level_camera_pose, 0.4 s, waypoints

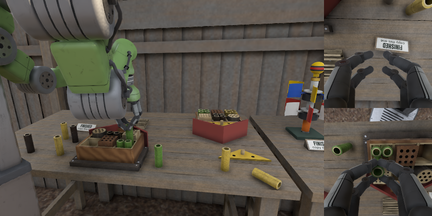R -128 263 675, 0 100 1, -99 0 16, 0, tips 19 -7 146, 18 7 147, -18 8 146, -18 -8 147. L -358 285 975, 0 100 0, -99 0 16, 18, tips 19 17 147, 18 -17 146, -18 -17 146, -18 17 146. Base. Camera 404, -1 29 96, 100 2 0
R468566419500600501401500516000t500500500i500500500m500500500r500500500 L410571494500600500401500516018t500500500i500500500m500500500r500500500 B500500500

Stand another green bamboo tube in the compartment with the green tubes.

R469574419500600501401500516000t499502499i500495498m500496499r500504498 L410571494500600500401500516019t500499500
